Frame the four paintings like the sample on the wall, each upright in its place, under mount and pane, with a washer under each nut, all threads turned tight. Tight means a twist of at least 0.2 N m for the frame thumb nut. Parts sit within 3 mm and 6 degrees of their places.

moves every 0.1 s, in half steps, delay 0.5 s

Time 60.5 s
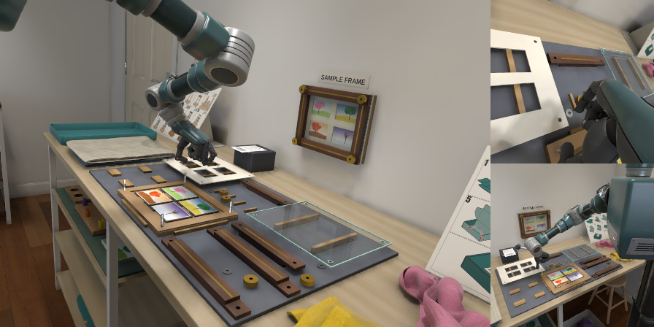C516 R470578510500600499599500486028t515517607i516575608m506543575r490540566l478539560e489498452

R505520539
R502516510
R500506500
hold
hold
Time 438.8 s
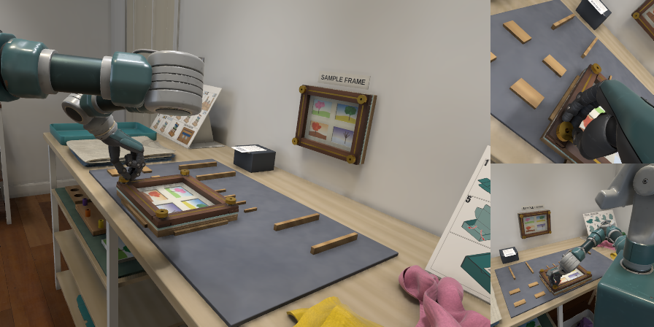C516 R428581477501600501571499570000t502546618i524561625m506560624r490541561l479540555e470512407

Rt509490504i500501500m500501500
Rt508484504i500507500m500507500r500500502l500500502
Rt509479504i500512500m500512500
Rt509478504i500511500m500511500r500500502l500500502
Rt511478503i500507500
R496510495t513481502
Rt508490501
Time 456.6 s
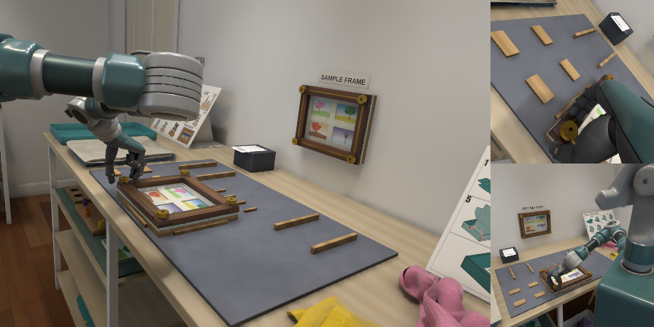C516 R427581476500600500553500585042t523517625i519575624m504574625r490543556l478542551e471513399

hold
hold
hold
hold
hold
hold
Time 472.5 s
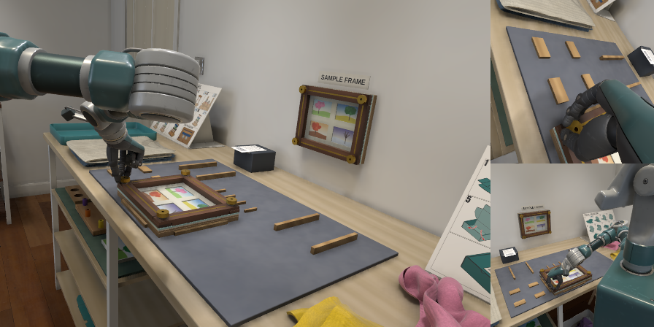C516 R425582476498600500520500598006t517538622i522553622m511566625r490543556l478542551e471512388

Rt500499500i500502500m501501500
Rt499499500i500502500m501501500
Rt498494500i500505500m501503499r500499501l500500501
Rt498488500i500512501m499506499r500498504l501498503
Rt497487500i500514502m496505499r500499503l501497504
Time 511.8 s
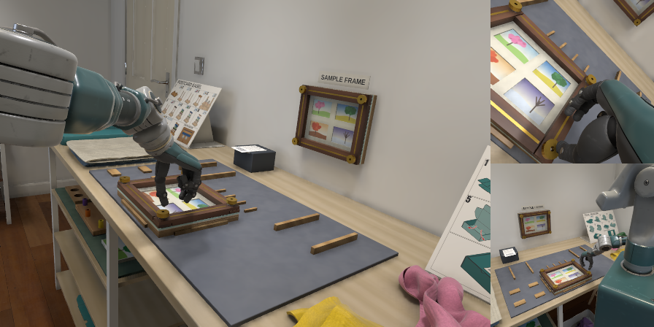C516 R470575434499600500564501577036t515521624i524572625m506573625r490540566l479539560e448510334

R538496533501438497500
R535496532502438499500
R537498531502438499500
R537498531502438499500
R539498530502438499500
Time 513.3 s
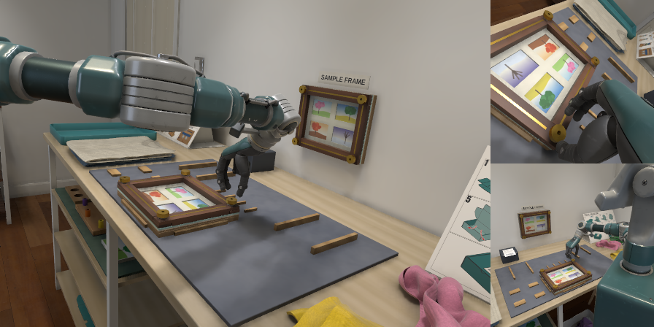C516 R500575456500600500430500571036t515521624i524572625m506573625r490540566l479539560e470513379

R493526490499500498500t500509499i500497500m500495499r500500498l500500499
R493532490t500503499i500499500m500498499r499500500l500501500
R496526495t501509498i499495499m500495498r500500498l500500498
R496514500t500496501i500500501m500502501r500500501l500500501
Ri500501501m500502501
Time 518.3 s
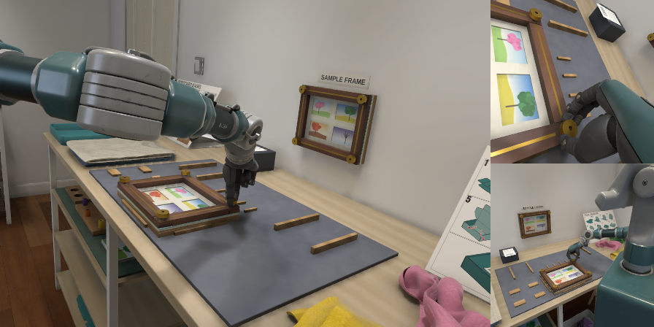C516 R499581455500600500509500600016t515531624i525561625m506564625r490543556l478542551e464513360

R497496499500542500500t502517495
R496496500500542500500t501516495m500490496
R496498500500542500500t501517495
R496498500500542500500t502519493i497490496m499489495
R496498500500542500500t501515495i498492497m499491496
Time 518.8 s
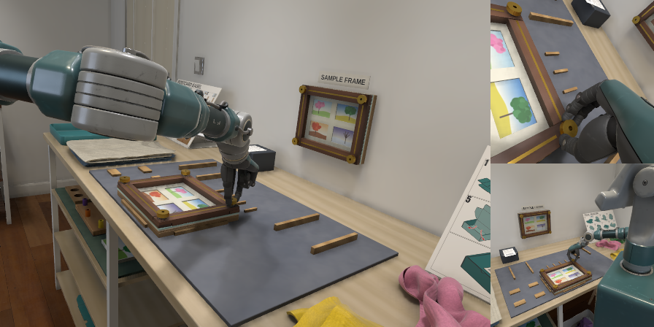C516 R499581455500600500530500595016t515531624i524561626m506563625r490543556l478542551e464513358

R496498500500540500500t502516495m500490496
R497496499500540500500i498491497m500490496
R497496499500538500500t502517495
R497496499500526500500i498490497
Rt502517494
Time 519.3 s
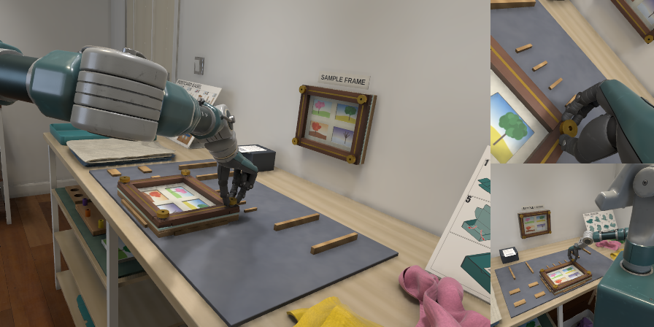C516 R499581455500600500562500578016t515531624i524561625m506564625r490543556l478542551e464513358

hold
hold
R497498499500514500500
R497498499500530500500
R496496500500538500500
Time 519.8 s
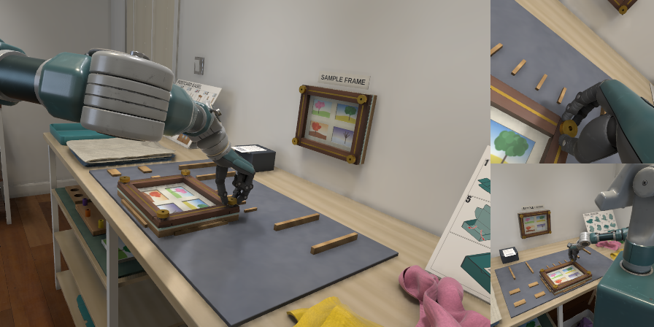C516 R499581455500600500582500557016t515531624i524561625m506564625r490543556l478542551e465513361

R496496500500536500500e511498528
R497498499500536500500
R497496499500536500500t502520493i497489496m500488495
R497498499500538500500t502518494i497490496m500489495
R496498500498538501500t502517495m500489496
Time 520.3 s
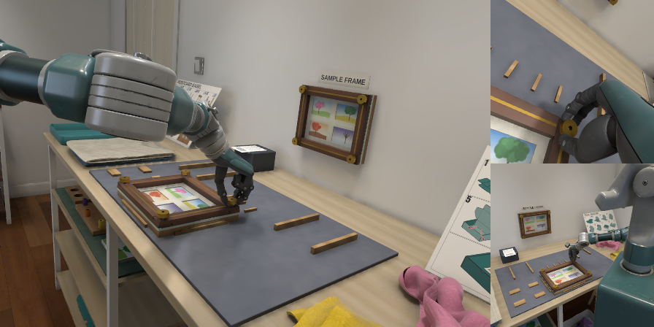C516 R499581455500600500589500546016t515531624i525561625m506564625r490543556l478542551e466514363

R496496500498536501500i498490497
R496496500500536500500t502519494e509498533
R496498500500536500500t503521493i498488496m499487495
R496498500500534500500t503523491i497487495m499486494
R497498499500522500500t503523491i497486495
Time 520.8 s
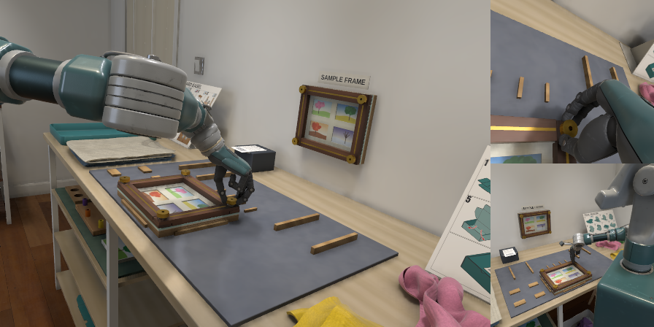C516 R499581455500600500599500515016t515531624i524561625m506564625r490543556l478542551e468514369

Ri497487495
Rt502519494i497489496m500488495
Rt502515496i498491497m500490496
Rt502516495i498490497
Rt502518494i498489496m500489495
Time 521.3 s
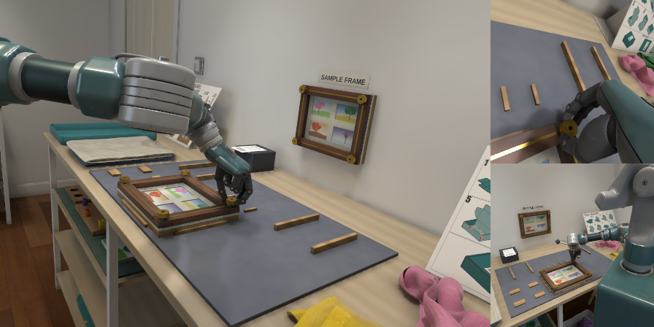C516 R499581455501600500599499484016t515531624i524561625m506564626r490543556l478542551e470514378

Rt502515495i498492497m500491496
Rt500505499i499497499m500497499
Rt500499500i500501500m500501500
Rt500498500i500501500m500501500
Rt500498500i500501500m500501500
Rt500498500i500502500m500502500
Rt500495500i499507500m500505500r500499501l500499501
Rt500494500i499509499m500507499r500499502
Ri499506499m501504499r500500505l500499504
Rt500498500i500502500m501501500r500499504l501499504
Ri500499500r500499507l501499506
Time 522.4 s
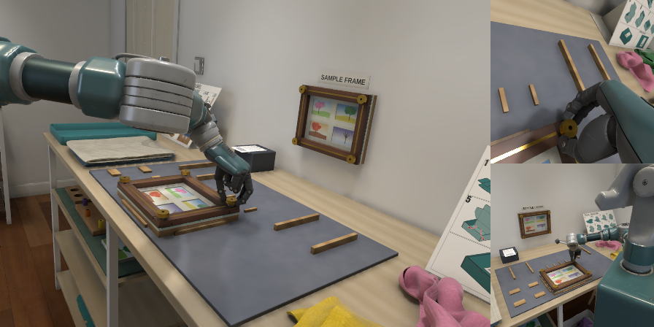C516 R499581455500600500598500483021t515529624i524564626m505566626r490543556l478542551e470514379

Rm500499500
Rr500499504l500499504
Rl500500502
R497498499500496500500
R497496499500470500500
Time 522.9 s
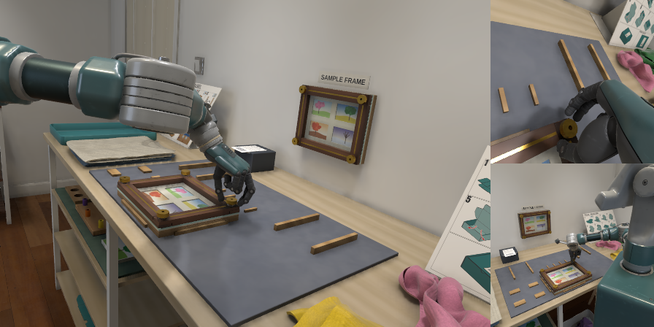C516 R499581455500600500598500482034t515523624i523572625m506572625r490541561l478540555e470514379

R497496499500442500500
R496496497500424500500
R496496497500422500500
R496496497500422500500
R496496500502422499500
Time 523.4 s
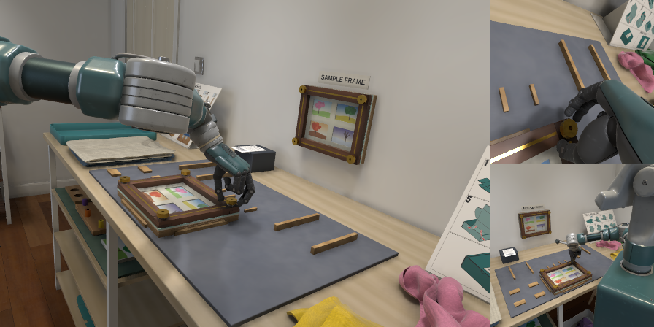C516 R499581456500600500599500485033t515523624i523571625m506571625r490540566l478539559e470514379

R496498497502422499500
R496498497502422499500
R498498496500424500500
R499496498500428500500
R499498498502428499500
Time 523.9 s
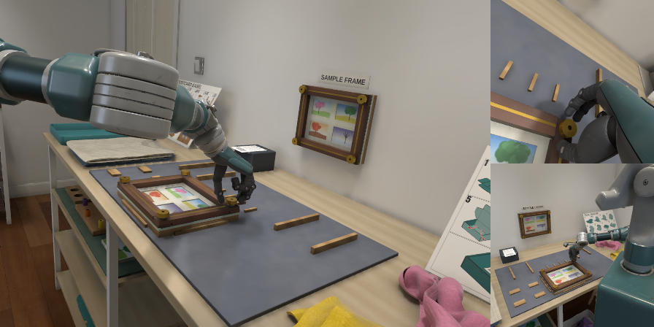C516 R499581455500600499587501549033t515523624i523571625m506571625r490540566l478539560e466513364

R499498498502428499500
R496500497502426499500
R497498499499424498500
R497498499501422497500
R496498500502420499500
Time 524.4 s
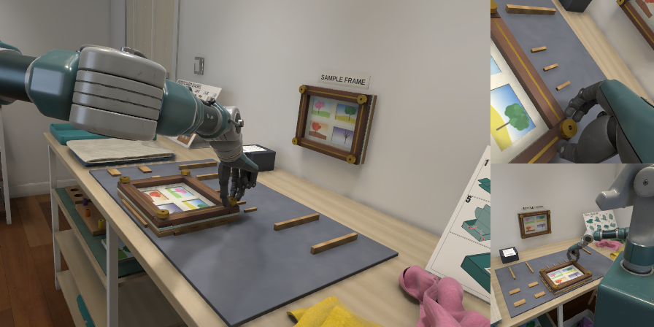C516 R499581455500600499539501592033t515523624i523571625m506571625r490540566l478539560e464513358

R496500500500420500500e519502564
R497498499500422500500
R498496501500442500500
R496500497500470500500
hold
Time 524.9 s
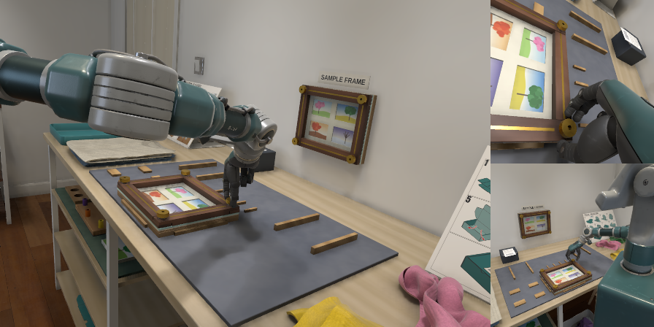C516 R499581454501600499474501597033t515523624i523571625m506571625r490540566l478539560e466514364

hold
hold
hold
hold
hold
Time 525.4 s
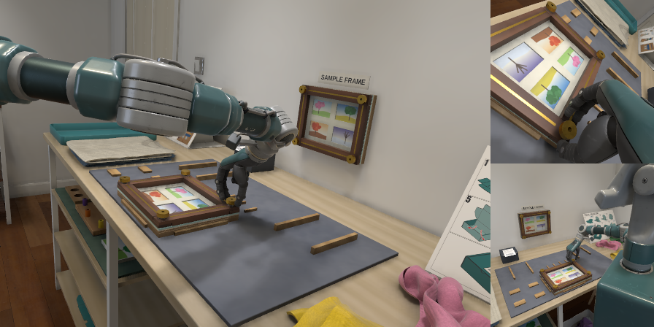C516 R499581454500600500432500574033t515523624i523571625m506571625r490540566l478539560e470515377

R497500499
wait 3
Rt500503500i500498500m500497500
Rt500509500i500492500m500491500
Rt500501500i500499500m500499500
Rt501508498i500497499m500497499r500500499l501500499
Rt502515495i499494498m500493497r500500497l501500497
Rt503526491i499487497m499487495
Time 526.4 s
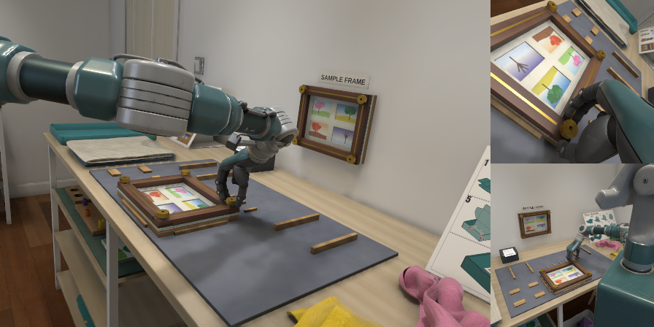C516 R499581454500600500433500574033t515523624i523571625m506571625r490540566l478539560e469515377

Rt502523492r500500497l501500497
Rm499487495r500500497l500500498
Rt501518494i499494498m500489496l500500498
Rt500514496i499496499m500491497r500500497l500500498
Rl500501498
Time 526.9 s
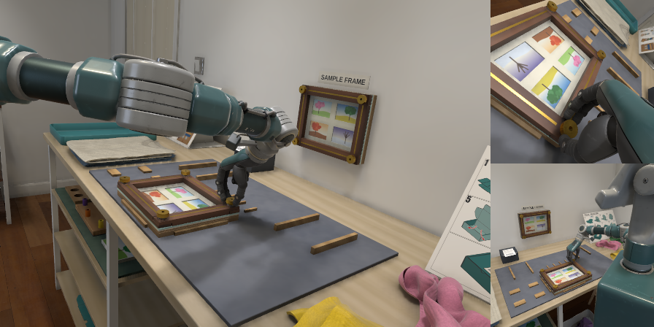C516 R499581454500600500433500574019t516531623i523565624m506566625r490540564l479539558e469515377

Rr500501497l500501498
Rl500501498
R498500501500504500500t500516495l500501498
R496500502500518500500t501516494i499495498m500490496r499501499
R496498500500532500500t501520493i499492498m500488496l500501499
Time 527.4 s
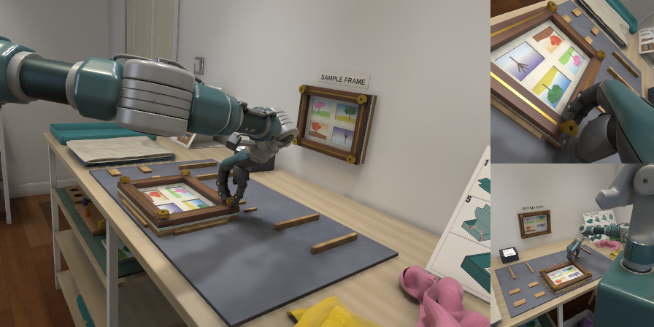C516 R499581454500600500433500574016t516532623i523562624m506565625r490540560l479539555e469515377

R496498500500540500500t501522491i499491497m500487495r500502499
R498498501500542500500t501520493i499493498m500488496
R498498501500542500500t500518494i499494498
R497498499502538499500
R497500499502524499500t501520493i499493498
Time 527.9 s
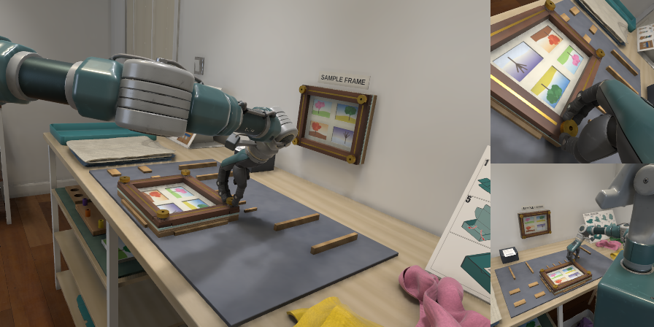C516 R499581454500600500436500577016t516532624i523562624m506565625r490541557l478541551e469515376

Rt501518494i499494498
hold
Rt501521492i498493498m499487495
Rt502524491i498491497m499486494
Rt502527489i498490496m499485493
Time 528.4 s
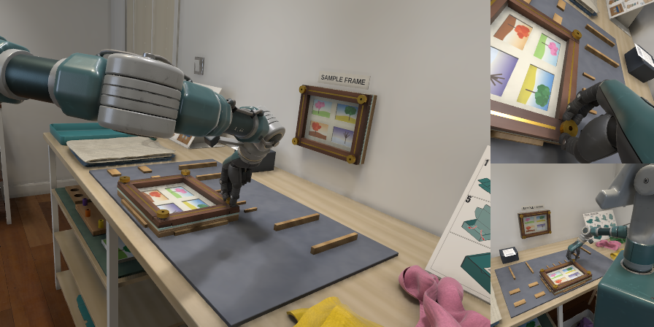C516 R499581454500600500467500594016t516532624i524561624m506565625r490543556l478542551e467514367

R498498501500502500500
R498500501500514500500
R498500501500528500500m500485494
R498500501500534500500
R498500501500534500500
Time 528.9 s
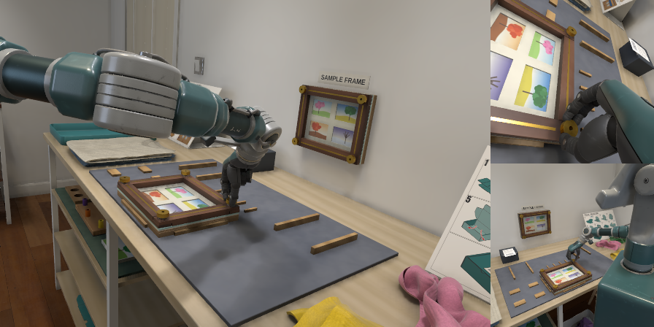C516 R499581454500600500470500595016t515532624i523561624m506565625r490543556l478542551e467513366

R498500501500534500500
R498500501500536500500
R497500499500536500500
R497500499500532500500
R499500498499520498500
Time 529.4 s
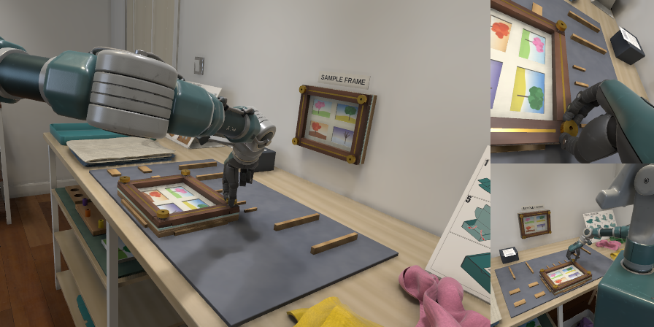C516 R499581454500600500485500599015t516532624i523561624m506565625r490543556l478542551e466513363

hold
R499500498500502500500
hold
hold
R499500498500514500500
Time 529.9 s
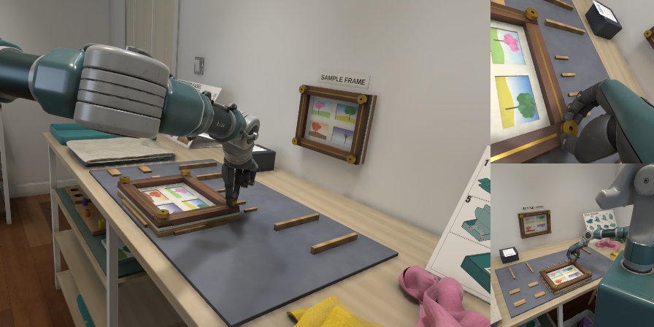C516 R499581455500600500515500599015t515532624i523561624m506565625r490543556l478542551e464512359

R498502501500526500500
R498502501500534500500
R497500499500534500500
R499502498500536500500
R499502498498536501500
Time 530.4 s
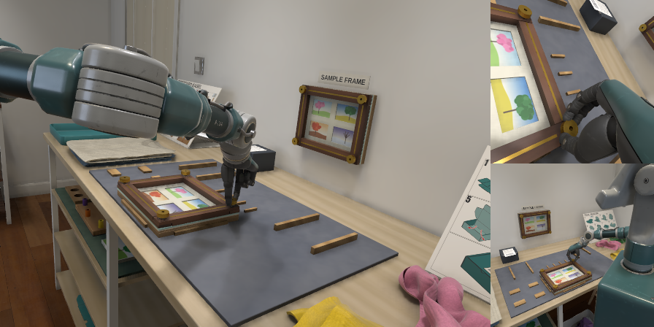C516 R499581455500600500519500598015t515532624i523561624m506565625r490543556l478542551e464512359

R499502498497534499500
R499502498499532498500
R499500498500522500500
hold
hold
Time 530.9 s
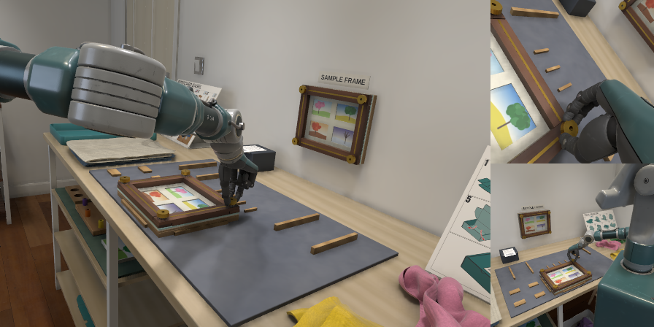C516 R499581455500600500544500590015t515532624i523561624m506565625r490543556l478542551e464512357

R499500498500512500500
R499502498500524500500t503528489m499484493
R499502498500530500500
R499500498498530501500t503528488
R501502497498530501500
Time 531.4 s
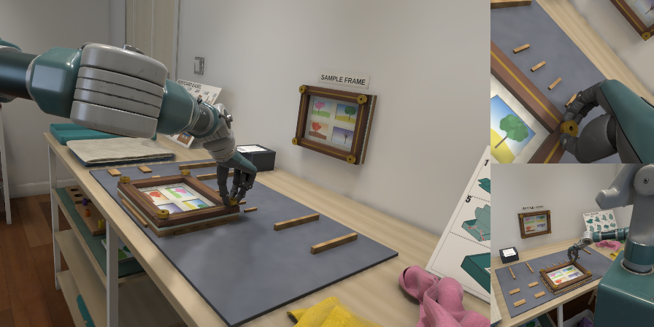C516 R499581455500600500562500578015t515532624i523561624m506565625r490543556l478542551e464512358

R501502497499528498500
R500500496499520498500
hold
hold
R500502496498514501500
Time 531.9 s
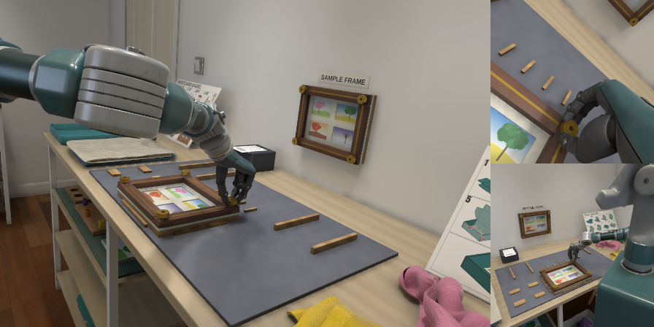C516 R498581455500600500575500566015t515533624i523561624m506565625r490543556l478542551e465513360

R500502496498528501500
R500502496498536501500
R500502496500538500500
R500502496500538500500t506528488i498491497m499482492
R500502496498536501500
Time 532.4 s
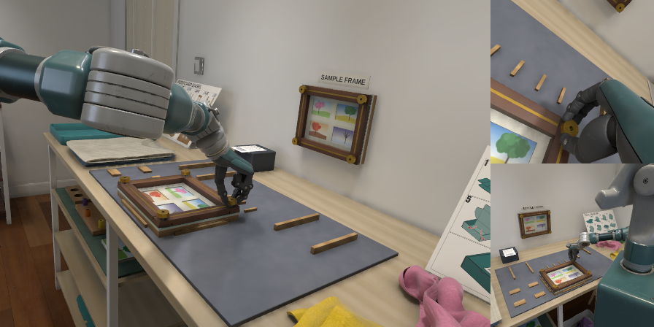C516 R499581455501600500583499555015t514532624i523561624m506565625r490543556l478542551e465513362

R500500496498524501500
hold
Rt509527488i498490497
hold
hold
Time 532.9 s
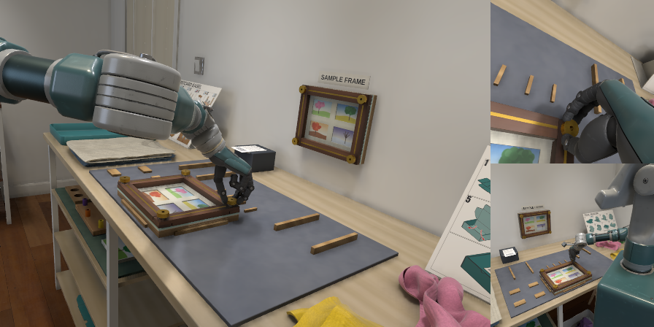C516 R499581456501600501595499530015t512533623i524560624m506566625r490543556l478542551e467514367

R500502496498516501500
R500502496498530501500
R500502496498538501500t509528488e508502531
R500502496498538501500
R498500496498538501500
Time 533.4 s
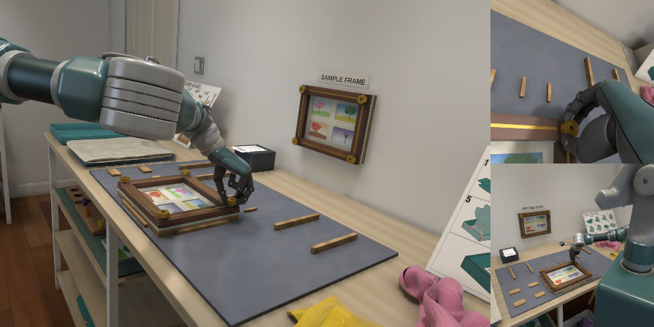C516 R499581456500600501598500521015t512533623i524560624m505565625r490543556l478542551e468515369

R497500495498536501500
R497502495498524501500
hold
Rt511528488i497489496
hold
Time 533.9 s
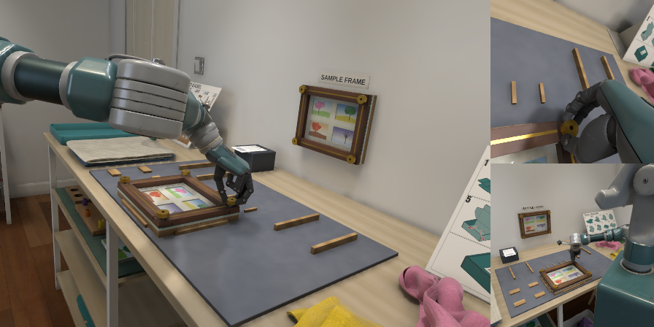C516 R499581456500600501600500498015t512533623i524560624m505565625r490543556l478542551e469515374

hold
R497502495498516501500
R497502495498530501500
R497502495498536501500
R497502495499534503500
R497502495499522503500
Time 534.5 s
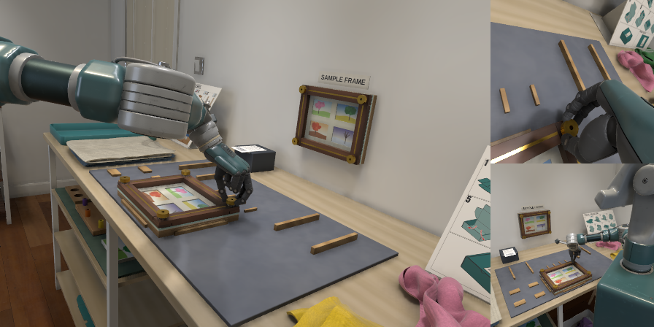C516 R499581456501600501598499482015t513533623i524560624m505565625r490543556l478542551e470516378

Rt512528488
R494502492496504502500t506527489i497489496m500480492
Rt500524490m500480491
Rt493515494m501485494
Ri499490496m501486494
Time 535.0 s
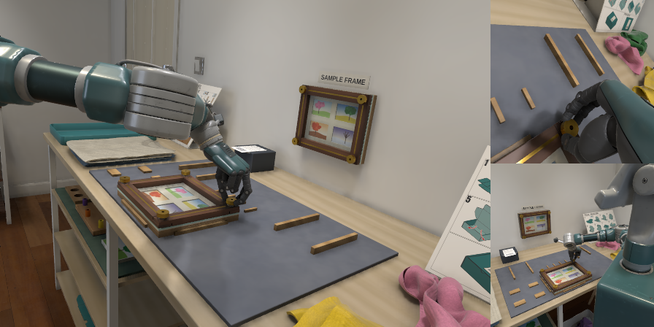C516 R499581456501600501593500463015t512533623i524560624m505565625r490543556l478542551e470517383

R496496500500500500500
hold
R495498498t492515492i498489496m499484493
Ri498489496
R497498499500500500500
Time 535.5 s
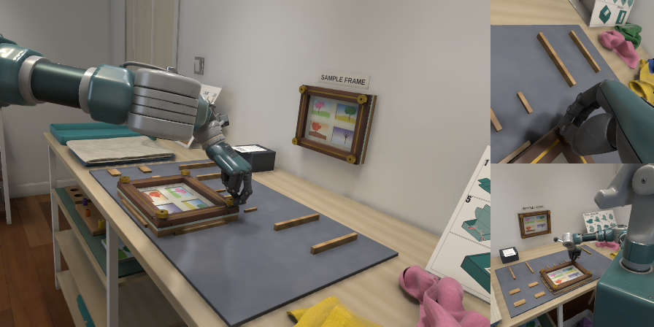C516 R500581456501600501591499458000t527548619i522557624m505561624r490543556l478542551e470518385

Ri499488496
Rt493516492
Ri498489496
R497498499500500500500t493516491m500485493
hold
Rt493515491
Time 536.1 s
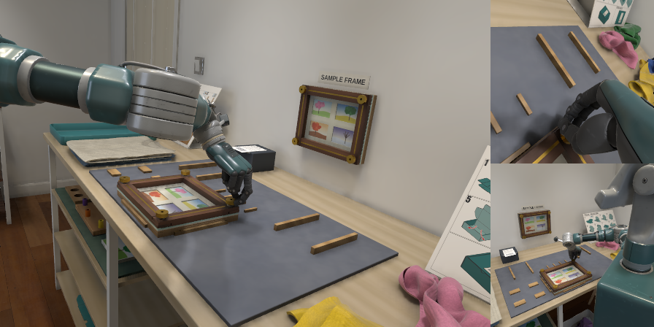C516 R501581456502600501591499458000t526548620i522556624m505559625r490543556l478542551e470518385

Ri499489495
Rt495512492
Rt495511493i499489496
Rt496509494i498491497m501490495
Rt493497499i499499500m501497498r499499502l501499502
Rt491479504i501511502m501510501r500499503l501499503
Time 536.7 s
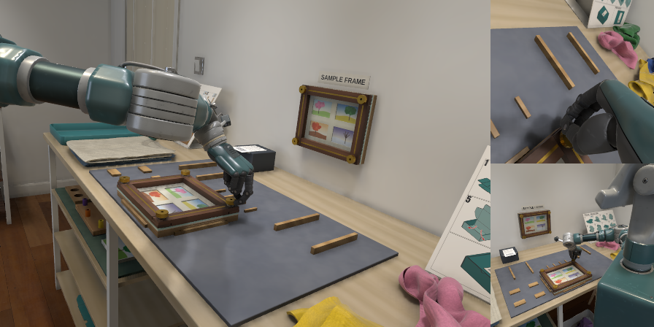C516 R502581455503600502590498457000t525550618i522557625m504554624r490543556l478542551e470518384

Rt491469505i502517502m501516501r500499506l501498507
Rt492469506m501516501r500499505
Rt491471506i501507500m501509501l500499504
Rt489472506i500501499m500502500r500500502
Rt488470506i500499499r500500502l500500502
Rt487471506i500499500m500499500r500500502
Rt486472505i500499500r500500502
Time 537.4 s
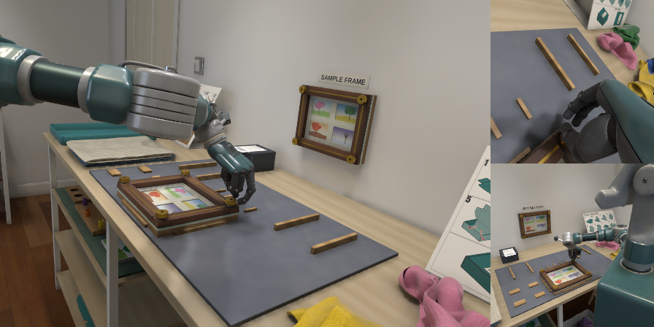C516 R502580456503600502590498457012t522541618i523570627m506566625r490541561l479540556e470518385

Rt485472505
Rt484471504r500499501
Rt483469503
Rt482468502i500499499
Rt481466502
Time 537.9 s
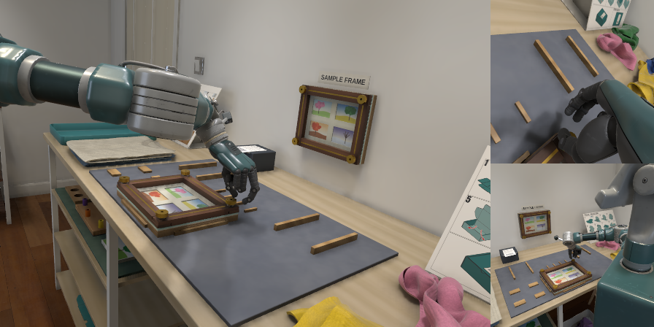C516 R503579456504600503590498456021t521535620i523573626m506571625r490541565l479539560e470517384

Rt481465502
R480514496494486507500t480463501
R472516493493458508500t480461500
R465516492492430506500t479460499
R479516492496418502500t493480499
R494500496500418500500t510514502
R497498499500418500500t514523502
R497498499500418500500t511520501
